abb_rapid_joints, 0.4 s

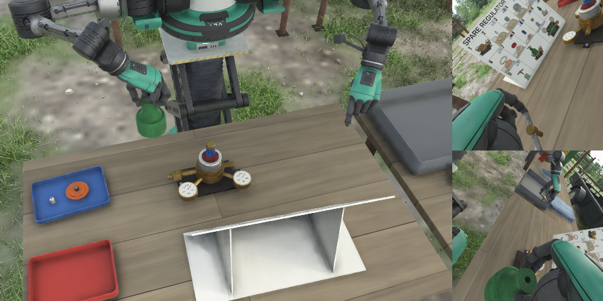R joints 112 79 -86 110 126 -81 -46, 415 -254 231, 0 -1 -100, 17 99 -1, 32, tips 15 22 124, 24 69 126, 6 68 125, -10 43 56, -22 42 51. L joints 71 77 -55 110 91 -63 -5, 504 288 142, -1 0 -100, -82 58 1, 43, tips 15 -8 125, 15 -85 125, 6 -45 63, -10 -43 56, -22 -42 51. Torso joints 229. Base. Camera 1217 -322 982, -61 21 -76, 29 96 4
T_ROB_R: MoveAbsJ [112.5,79.0,-85.5,110.1,125.6,-80.7,-46.0], vmax, fine, tool0;
T_ROB_R: g_MoveTo 31.8;
T_ROB_R: Set_thumb [14.7,21.8,124.3];
T_ROB_R: Set_index [23.7,69.1,125.8];
T_ROB_R: Set_middle [6.2,68.0,125.0];
T_ROB_R: Set_ring [-10.2,42.8,56.1];
T_ROB_R: Set_little [-21.8,41.6,51.3];
T_ROB_L: MoveAbsJ [71.1,77.4,-55.0,110.1,90.8,-63.5,-4.7], vmax, fine, tool0;
T_ROB_L: g_MoveTo 42.6;
T_ROB_L: Set_thumb [15.4,-7.6,124.7];
T_ROB_L: Set_index [14.9,-85.5,125.3];
T_ROB_L: Set_middle [6.1,-44.8,62.9];
T_ROB_L: Set_ring [-10.4,-43.4,55.7];
T_ROB_L: Set_little [-21.9,-41.6,51.1];
Set_torso [229.3];
Set_base [0.0,0.0,0.0];

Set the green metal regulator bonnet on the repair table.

T_ROB_R: MoveAbsJ [101.2,84.3,-90.1,115.2,120.4,-69.2,-53.6], vmax, fine, tool0;
T_ROB_R: g_MoveTo 16.9;
T_ROB_R: Set_thumb [16.6,42.6,119.3];
T_ROB_R: Set_index [22.9,57.3,122.9];
T_ROB_R: Set_middle [6.0,59.2,122.1];
T_ROB_R: Set_ring [-10.5,42.3,55.6];
T_ROB_R: Set_little [-21.4,41.6,51.3];
T_ROB_L: MoveAbsJ [71.2,77.5,-54.9,110.3,90.8,-63.5,-4.6], vmax, fine, tool0;
T_ROB_L: g_MoveTo 27.5;
T_ROB_L: Set_thumb [16.1,-20.7,124.4];
T_ROB_L: Set_index [16.4,-73.0,125.4];
T_ROB_L: Set_middle [6.1,-44.9,62.8];
T_ROB_L: Set_ring [-10.6,-43.7,55.4];
T_ROB_L: Set_little [-21.2,-40.9,51.3];
Set_base [-0.2,0.2,0.0];
